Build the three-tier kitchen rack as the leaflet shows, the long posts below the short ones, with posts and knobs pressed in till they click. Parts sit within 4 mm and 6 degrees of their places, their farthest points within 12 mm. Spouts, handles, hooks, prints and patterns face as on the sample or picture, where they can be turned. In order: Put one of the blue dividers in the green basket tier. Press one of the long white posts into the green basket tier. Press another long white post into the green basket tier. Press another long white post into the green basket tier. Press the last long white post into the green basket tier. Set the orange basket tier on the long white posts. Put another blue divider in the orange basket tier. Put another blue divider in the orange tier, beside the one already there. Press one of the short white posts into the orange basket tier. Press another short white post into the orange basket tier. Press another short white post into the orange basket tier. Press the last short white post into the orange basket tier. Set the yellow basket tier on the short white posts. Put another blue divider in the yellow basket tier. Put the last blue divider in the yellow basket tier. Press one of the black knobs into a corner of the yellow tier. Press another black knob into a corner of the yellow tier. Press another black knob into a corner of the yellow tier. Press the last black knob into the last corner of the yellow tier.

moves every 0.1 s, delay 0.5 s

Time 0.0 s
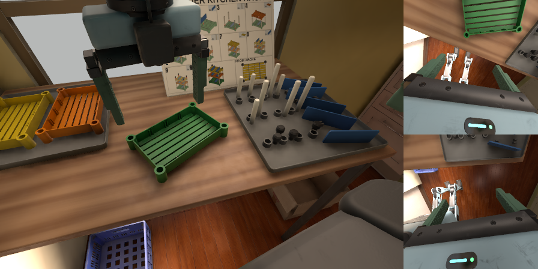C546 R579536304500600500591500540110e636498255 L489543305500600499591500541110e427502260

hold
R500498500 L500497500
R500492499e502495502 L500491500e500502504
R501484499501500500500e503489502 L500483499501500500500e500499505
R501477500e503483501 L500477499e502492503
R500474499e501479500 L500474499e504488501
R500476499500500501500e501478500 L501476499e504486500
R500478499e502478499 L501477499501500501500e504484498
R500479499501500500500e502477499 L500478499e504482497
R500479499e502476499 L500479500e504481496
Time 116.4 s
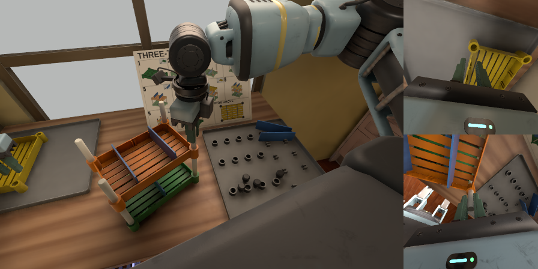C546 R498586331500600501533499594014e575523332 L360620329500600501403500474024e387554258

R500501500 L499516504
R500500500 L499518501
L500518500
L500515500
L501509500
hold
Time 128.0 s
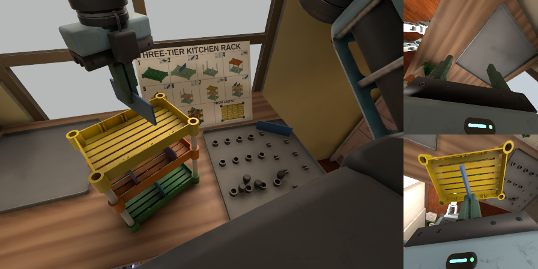C546 R467552321501600500569499572002e542502320 L377571306500600500434500575080e371532231

R498507499
hold
hold
hold
hold
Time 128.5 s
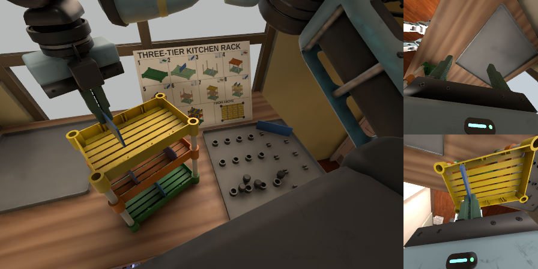C546 R456560317501600501575499567002e533505319 L377570306500600500434500575080e371532231

hold
hold
R500505499500500501500
R500510499
R500512500
R500511500
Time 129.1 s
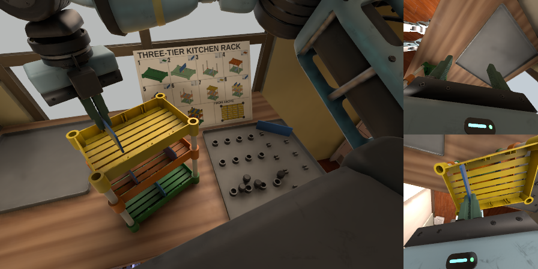C546 R456562317501600501575499566002e533506319 L377570306500600500434500575080e371532231

R500512500e500502501
R500512500
R500511500
R500511500
R500507500
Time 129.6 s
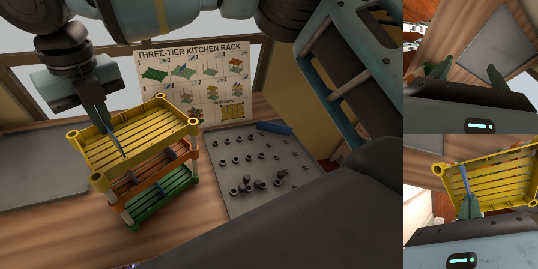C546 R456566316500600501575499566002e533507320 L377570306500600500434500575080e371532231

hold
hold
hold
hold
hold
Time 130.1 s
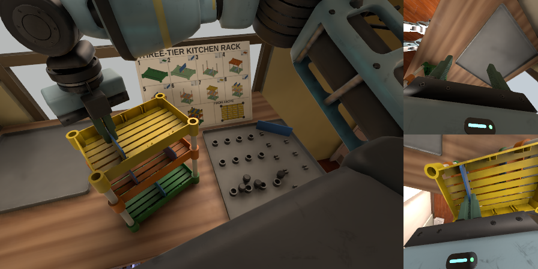C546 R456571316500600501575499566002e533509321 L376570306500600500434500575080e371532231

hold
R500501500500500500518
hold
hold
hold
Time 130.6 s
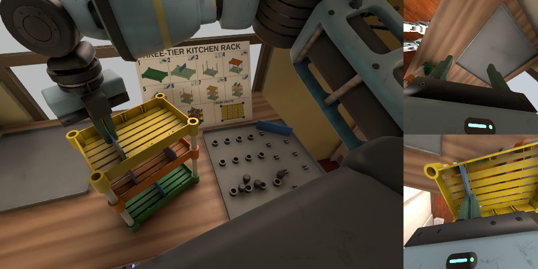C546 R456571316500600501575499566002e533509321 L376570306500600500434500575080e371532231

R500496500
R500487500
R501481501
R505481503
R512485507500498500500
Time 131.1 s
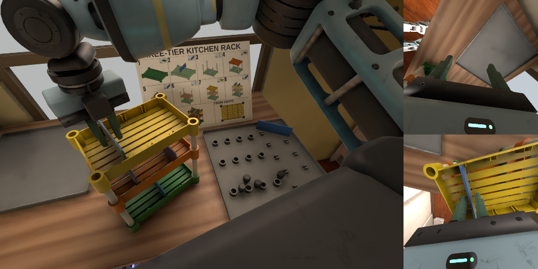C546 R456572316500600501575499566020e533510321 L377570306500600500434500575080e371532231

R525489514500497500500e524493505
R536494520500496500500e535496509
R543498524500495500500e542501511
R545501526500495500500e544505511
R546502527500495500500e544505508
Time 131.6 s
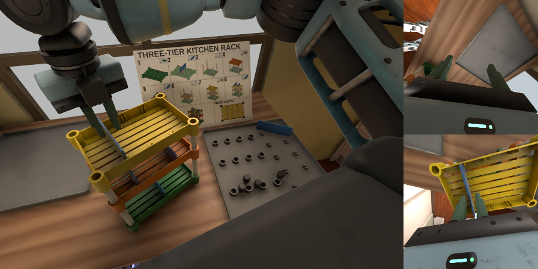C546 R457564317500600501575499567020e534507321 L377570306500600500434500575080e371532231

R546506527500494499500
R546506526500494499500
R546509526500495499500
R546510526500495500500e541511499
R545511526500495500500
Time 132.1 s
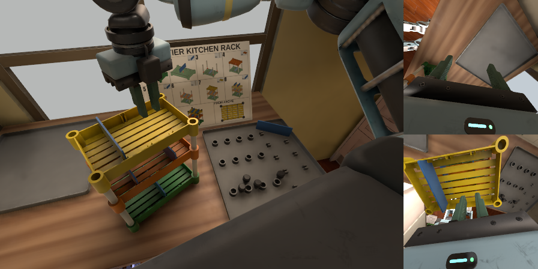C546 R478562329500600501569500573020e553506325 L377570306500600500434500575080e371532231

R544512526500495500500
R544515526500495499500
R544515526500495499500e532515494
R543517525500495500500e530513492
R543519525500495500500e528514492
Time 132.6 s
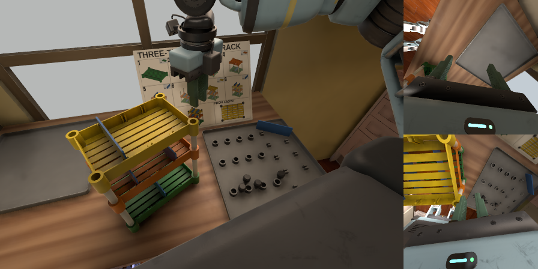C546 R503567344500600501561500579020e577513327 L377570306500600500434500575080e371533231

R542520525500495500500
R541523524500496499500
R541523524501496500500
R540526524501495500500
R539528522500495500500e514512493
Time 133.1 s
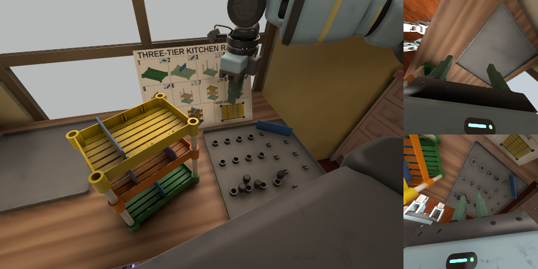C546 R528575357500600500553500585020e596521324 L377570306500600500434500575080e371533231

R536529521500496500500
R531527519501497499500
R523524514500498499500
R518519511500498500500
R519521511501498500500
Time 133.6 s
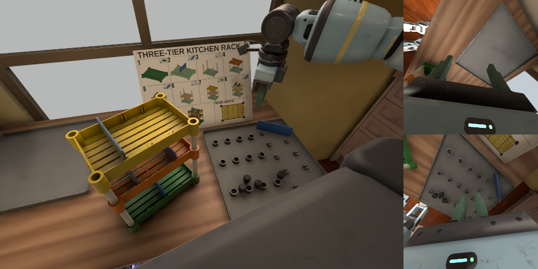C546 R550588370501600500545500590020e608530320 L377570306500600500434500575080e371532231

R522527513501497500500
R525534515500497500500
R524535515500498500500
R517528511500498500500e497506502
R510517506
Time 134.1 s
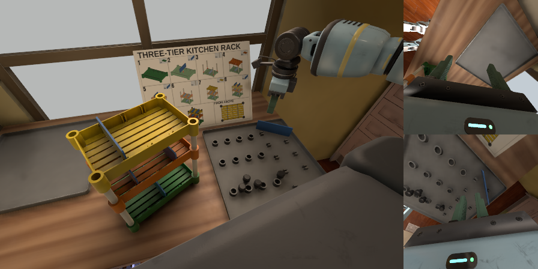C546 R565602379501600500540500592020e612536318 L377570306500600500434500575080e371532231

R504507503
R501502501
hold
hold
hold
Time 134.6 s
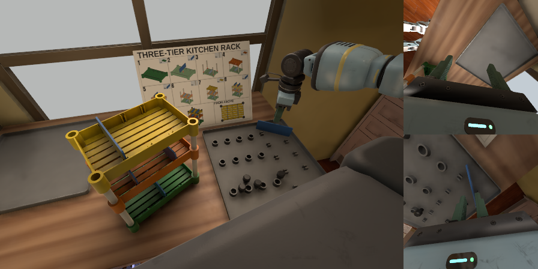C546 R576618385501600500535500594020e611542319 L377570306500600500434500575080e371532231

R500506500
R501512500501500500500
R501517500
R500518500
R500517500
R500514501
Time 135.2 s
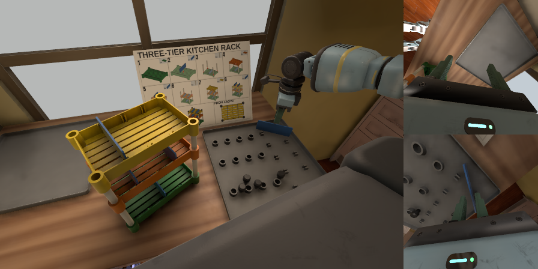C546 R577619386501600500535500594020e611542320 L377570306500600500434500575080e371532231

R500508500
hold
hold
R500500500500500500480
hold
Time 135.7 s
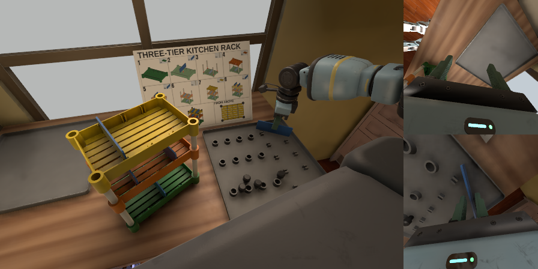C546 R577628386501600501535499594020e610545320 L377570306500600500434500575080e371532231

hold
hold
hold
hold
R500491500
R499482500
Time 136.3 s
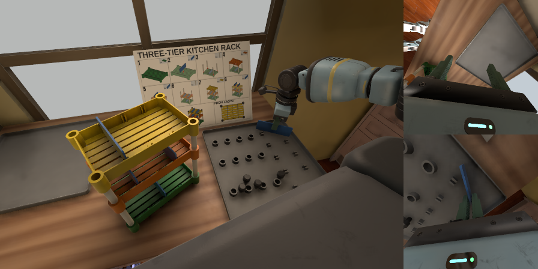C546 R577629386501600501535499594003e609546321 L377570306500600500434500575080e371532231

R497478498
R493479496500501500500
R483474491500503500500e502488498
R474468487500503500500e500486500
R468464483499504500500e499486500
R466465481499505500500e496486502
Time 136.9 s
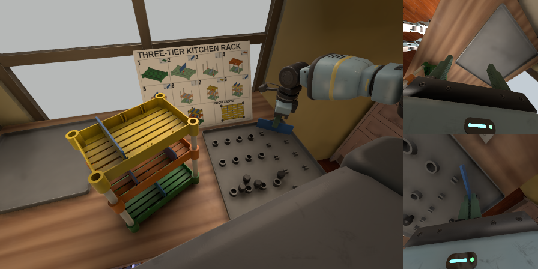C546 R577625386501600501535499594002e610545320 L377570306500600500434500575080e371532231

R464464482500505500500
R464466481499505500500
R463467481499505500500
R462468481500505500500
R462468480500505500500e484483506
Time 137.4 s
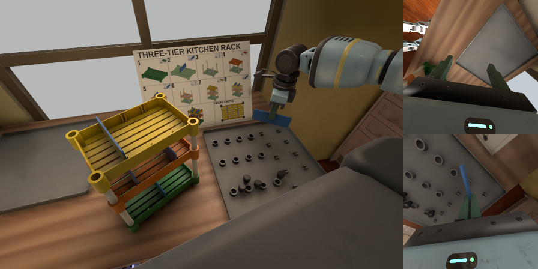C546 R567610380501600501540499592002e611539319 L377570306500600500434500575080e371533231

R462468479499505500500e482481506
R461469480499505500500e478481507
R460472480500505500500e476482507
R459471480500505500500e474481506
R460472479500506500500e472482506
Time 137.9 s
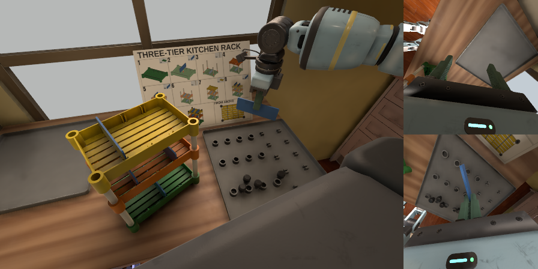C546 R546591370501600501549499587002e606531321 L377570306500600500434500575080e371532231

R459473479500506501500e470482505
R458475478500506501500e468481503
R457476478500506500500
R456479477499506500500
R455482477499506500500
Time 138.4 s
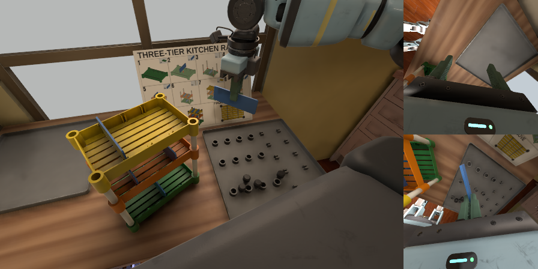C546 R525575359502600501557498582002e594521325 L376570306500600500434500575080e371532231

R455485477500506500500e461485497
R455491477500506501500e460486495
R456497478500506501500
R466505483500505501500
R478512489500503500500
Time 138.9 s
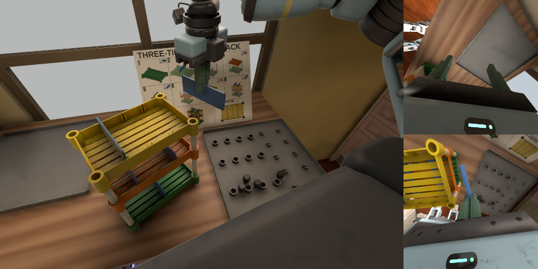C546 R501562347501600501566499575002e575511327 L376570306500600500434500575080e371533231

R490510496
R498505499
R501502500
hold
hold
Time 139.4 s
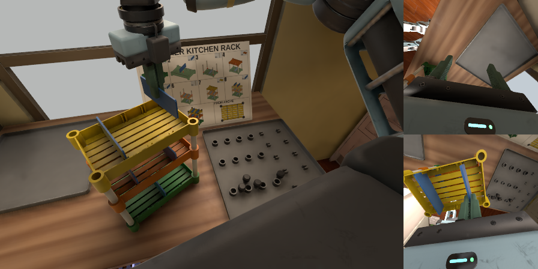C546 R478558336501600501574499567002e555506325 L376571306500600500434500575080e371533231

hold
hold
R501505499
R501511498
R500513499500501500500
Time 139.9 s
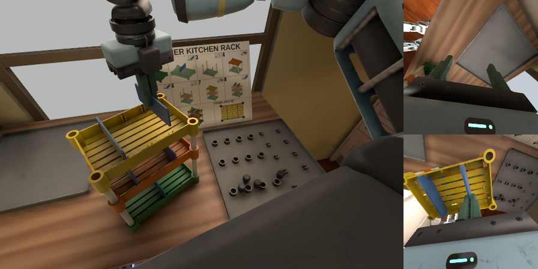C546 R475561335501600501575499566002e552507326 L376570306500600500434500575080e371532231

R500511500
R500511500
R500513500
R500513500e500502501
R500511500
hold
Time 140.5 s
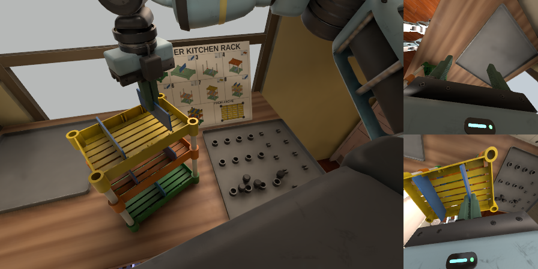C546 R476565334501600500575499566002e553509326 L376571306500600500434500575080e371533231

R500502500
R500501500500500500500
hold
hold
hold
